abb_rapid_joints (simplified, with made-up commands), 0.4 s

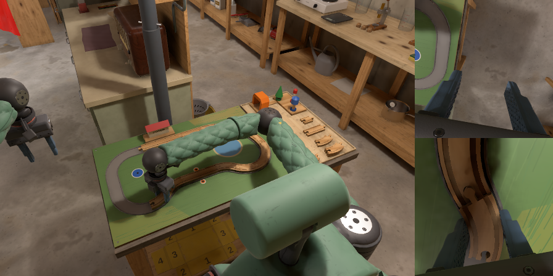R joints 87 14 -86 113 89 -94 -21, 567 168 35, 0 0 -100, -86 -50 0, 39. L joints 149 67 -123 107 116 -106 37, 621 479 364, 0 0 -100, -1 100 0, 54. Torso joints 445. Base. Camera -121 265 965, 67 -29 -68, -41 -91 -2
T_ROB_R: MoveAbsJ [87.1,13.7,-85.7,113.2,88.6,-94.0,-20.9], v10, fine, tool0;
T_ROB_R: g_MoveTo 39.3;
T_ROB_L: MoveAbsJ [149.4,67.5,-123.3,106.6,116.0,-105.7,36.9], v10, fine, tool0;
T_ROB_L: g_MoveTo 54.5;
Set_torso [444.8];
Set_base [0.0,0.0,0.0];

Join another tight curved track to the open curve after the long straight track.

T_ROB_R: MoveAbsJ [86.7,13.7,-86.1,113.1,88.0,-93.6,-21.0], v20, fine, tool0;
T_ROB_R: g_MoveTo 24.7;
